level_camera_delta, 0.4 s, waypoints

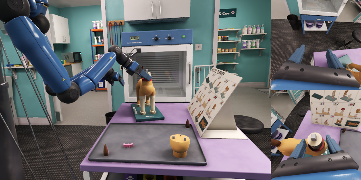R 58 158 1031, 73 64 22, 28 0 -96, 68. L -134 235 1293, 29 64 71, 93 0 -37, 73. Base. Camera 393, -1 22 98, 100 4 0

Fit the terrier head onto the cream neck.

R481442477499511501500 L500500500 B500500500
